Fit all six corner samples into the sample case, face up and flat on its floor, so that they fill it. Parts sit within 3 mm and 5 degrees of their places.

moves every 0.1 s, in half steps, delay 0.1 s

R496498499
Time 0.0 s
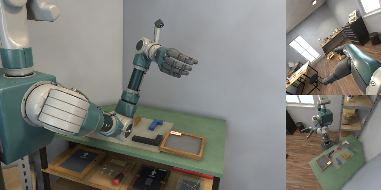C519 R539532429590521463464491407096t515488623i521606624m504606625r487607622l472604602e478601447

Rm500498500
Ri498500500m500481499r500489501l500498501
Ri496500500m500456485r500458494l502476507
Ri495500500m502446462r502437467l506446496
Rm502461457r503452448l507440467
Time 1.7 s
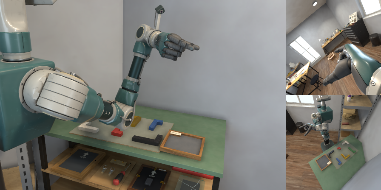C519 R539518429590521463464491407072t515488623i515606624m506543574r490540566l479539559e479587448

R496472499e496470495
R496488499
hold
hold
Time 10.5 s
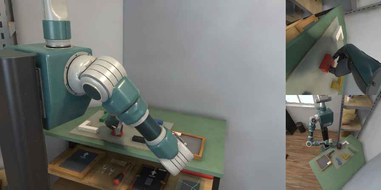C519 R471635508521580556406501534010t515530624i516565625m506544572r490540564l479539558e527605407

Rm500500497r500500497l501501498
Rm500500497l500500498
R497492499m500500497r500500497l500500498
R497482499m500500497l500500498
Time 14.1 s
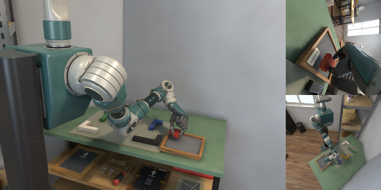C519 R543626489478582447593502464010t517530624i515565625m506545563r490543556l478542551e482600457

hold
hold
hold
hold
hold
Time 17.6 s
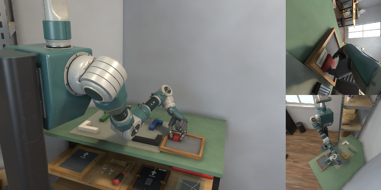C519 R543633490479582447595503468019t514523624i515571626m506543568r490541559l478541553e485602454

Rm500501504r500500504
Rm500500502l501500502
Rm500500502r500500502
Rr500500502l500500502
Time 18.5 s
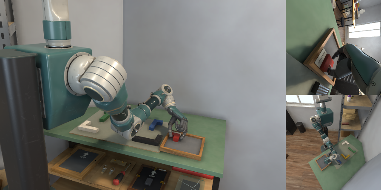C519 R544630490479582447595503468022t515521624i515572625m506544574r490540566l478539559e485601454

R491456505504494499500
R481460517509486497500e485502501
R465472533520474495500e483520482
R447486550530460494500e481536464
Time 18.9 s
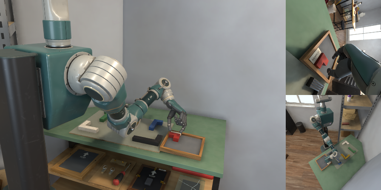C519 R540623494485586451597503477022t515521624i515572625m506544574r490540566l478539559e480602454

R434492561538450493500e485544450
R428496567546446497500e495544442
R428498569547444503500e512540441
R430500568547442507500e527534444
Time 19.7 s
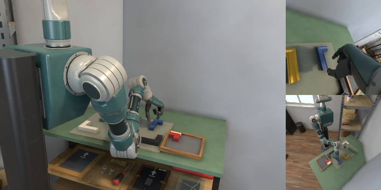C519 R514623523496600505584501554022t515521624i515572625m506544574r490540566l478539559e489615434

R438504572538444531500e579492473
R440512573536442536500e582482480
R442522573532444538500e582472491
R446530571526446540500e578462505
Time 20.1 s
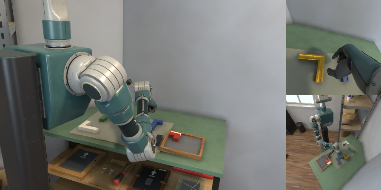C519 R500625539468592520555501583022t515521624i515572625m506544574r490540566l478539559e504611430

R457530559520456533500e565460516
R474520543515472525500e546464518
R487510523510486516500e527476512
hold
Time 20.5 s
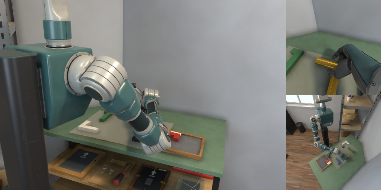C519 R492630548447583519534500594022t515521624i515572625m506544574r490540566l478539559e514605433

R501500502
R501498502502500499500
hold
hold
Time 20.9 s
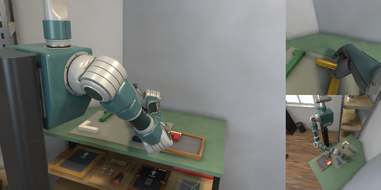C519 R492630548447582519533499594022t515521624i515572625m506544574r490540566l478539559e515604433

R497504499
R497512499500498500500
R496518499
R497520499t500502500i500499500
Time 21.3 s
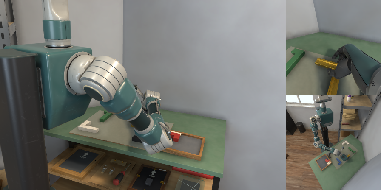C519 R492632548446582519532500595022t515521624i515572625m506544574r490540566l478539559e514605433

R497516499t500505500i500497500
R497512499
Rt500504500i500497500
Rt500503500i500497500
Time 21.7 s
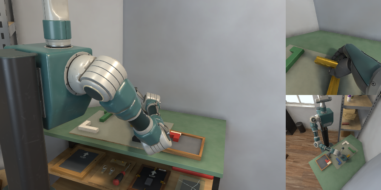C519 R492635548446582519532500595016t516526624i515570625m506544574r490540566l478539559e513605433

Rt499503500
Rt499503500i499497500
Rt500504500
Rt500499500i500497500
Rt500502500i500498500
Rt501508498i502492498m500500498r500500498l501500499
Rt501515495i502487496m500500497r500500497l501500497
R497492499t501516495i502485496m500500497r500500497
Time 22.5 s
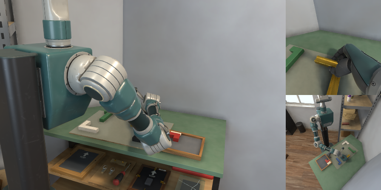C519 R492635548446582519532500595010t515530624i516566625m507544573r490540565l479539559e513605433

R497482499t501516495m500500497r500500497l500500497
R498464501i502485496m500500497r500500497
R499454498500498500500m500500497r500500497l500500498
R505450490500486500500m500500497r500500497l501501498
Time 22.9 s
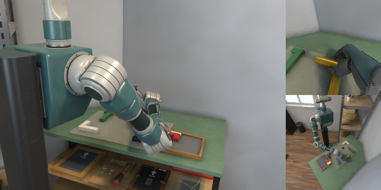C519 R492630548446582519532499595009t515530624i515565625m507544569r490540561l479540555e515604434

R512458479500474500500
R522472465500454500500m500500497r500501498l500501498
R530486452497438499500
R534492444500428500500m500500497r499501498l500501498
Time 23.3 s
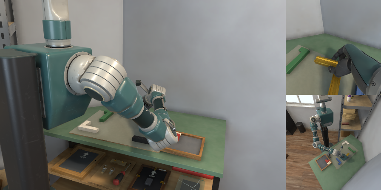C519 R495623543444582506510500600009t515530624i515565625m507544565r491540558l479541553e522598434

R533496442500424500500
R532498440500422500500
R530496439502422499500t502515495m500501499r500502499l500500499
R530496439502422499500
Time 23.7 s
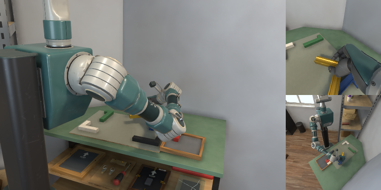C519 R504623528451583473452500588009t515531624i515565625m507544563r490542556l479542551e526590440

R529498437500422500500
R527498438500422500500
R527500436500422500500e498442549
R527498436499422498500e502438544
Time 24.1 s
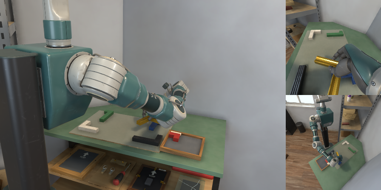C519 R510623517468583455418499557010t515531624i515565625m507545563r490543556l478541551e526580450

R531498435499422498500e503440535
R529496435501424497500e503456522
R529498435501426497500e514458510
R528498433500426500500e523450505
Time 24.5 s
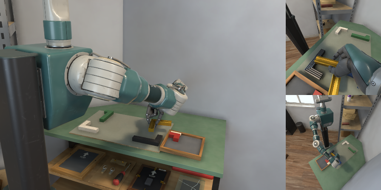C519 R518623504497584446400500507010t515531624i515565625m507545563r490543556l478541551e529571453

R529498431500424500500e531446498
R529498429500422500500e533450486
R528500427500422500500e535452479
R529498429500424500500e535444478
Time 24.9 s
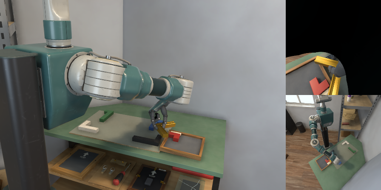C519 R526623490525584452411500455010t515531624i515565625m507545563r490543556l478541551e537560450

R529498429500424500500e533432478
R529502431500426500500t503515496i502485495e526426485
R528506433500430500500e526442476
R522508448500446500500e519468476
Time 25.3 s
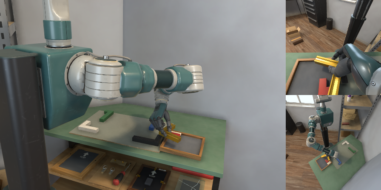C519 R533623477545584471446500416010t515530624i515565625m507545563r490543556l478541551e543547445

R515508463500464500500
R507506483499482498500
hold
R496498499498500501500
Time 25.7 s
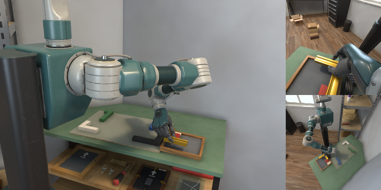C519 R536625471551584482466500406010t516530624i515565625m507545563r490543556l478541551e545545442

R496498499
hold
R499500498
R499506498500496500500
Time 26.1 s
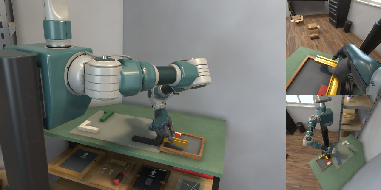C519 R536625471550584481466499406010t516530624i515565625m507545563r490543556l478541551e545545442

R500514500498494501500
R498516501
R496512501
R496510499
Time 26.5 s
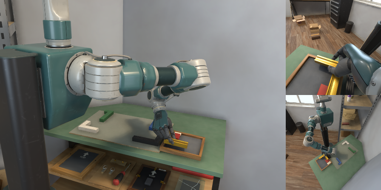C519 R536628471550585482468498405010t516530624i515565625m507545563r490543556l478541551e544547443

R497510499t500515495
R497514499
R497516499
R497514499
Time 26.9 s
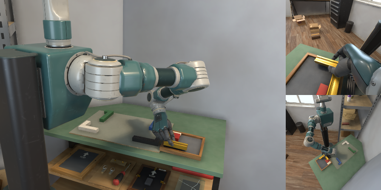C519 R536630471550585482468498405010t515530624i515565625m507545563r490543556l478541551e544549443

R497510499
R496506499500498500500
hold
R496500499
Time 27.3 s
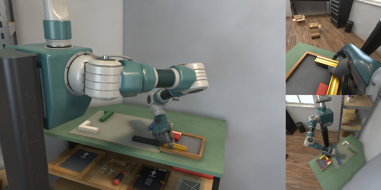C519 R536632471550585482469498405010t515530624i515565625m507545563r490543556l478541551e543550444

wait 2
Rt500509498i501492498
Rt500501500i500499500
Rt500499500i500501500
Rt500499500i500502500
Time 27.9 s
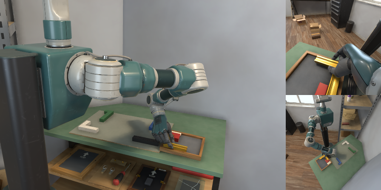C519 R536632471550585482469498405012t515528624i515565625m507545563r490543556l478541551e543550444

Rt500499500i500502500
Rt500498500i500503500
Rt500497500i500504500
Ri500504500
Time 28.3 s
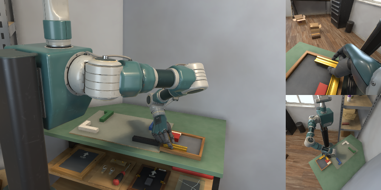C519 R536632471550585482469498405015t515526624i515568625m507545563r490543556l478541551e543550444

Ri500503500
Ri500501500
Ri500499500
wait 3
Re502516493
Re504526488
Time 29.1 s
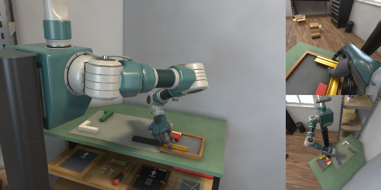C519 R536632471550585482469498405018t515525624i515570625m507545563r490543556l478541551e544551443

R497496499t500498500i500501500m500499504r500498502l500499501e504524488
R497490499t500497500i500502500m500498507r500498506l500498505e504510492
R498478501m500498507r500500505l500499504e504496494
R496466499m499500506r500500503l501499506
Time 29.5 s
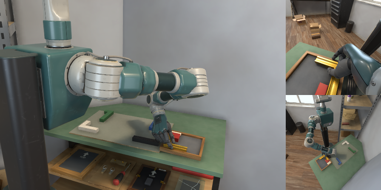C519 R536631471550585482469498405020t515522624i515571625m507543568r490541560l478540554e545553441

R492456503500504500500m499501505r500500502
R481462506500516500500r500500502l501499504
R465474516501530502500r500500502l500500502
R443488526501550502500r500500502
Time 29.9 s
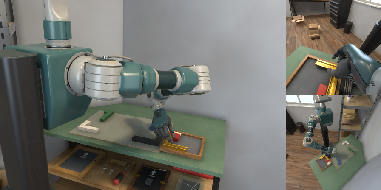C519 R534624472549585479462499407021t515522624i515572625m506544574r490541563l479539559e545551441

R427496533503564503500r500500502
R417500537504574505500e484522520
R416498537506576504500r500499501
R416498537506578504500r500499501
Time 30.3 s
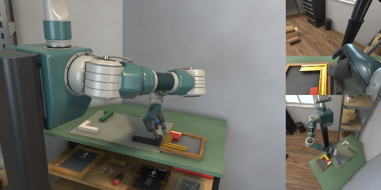C519 R519623478533586462426499433021t515522624i515572625m506544574r490541565l478539560e542555444

R416498537507578502500
R415500535507578502500
R415500535507578502500e514514472
R416500533506578500500e518508466
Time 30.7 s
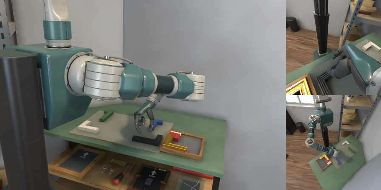C519 R501623485508589455402499481021t515522624i515572625m506544574r490540566l479539560e544559441

R414498534508578499500e521506461
R414500532508578499500e521504461
R414500532508578497500
R414500532507578496500
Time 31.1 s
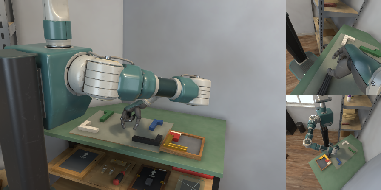C519 R483623492485591460406500534021t515522624i515572625m506544574r490540566l479539560e547559434

R415500531507576496500
R428500525507564496500
R439498519505552496500e498460520
R446498516505546496500e494464525
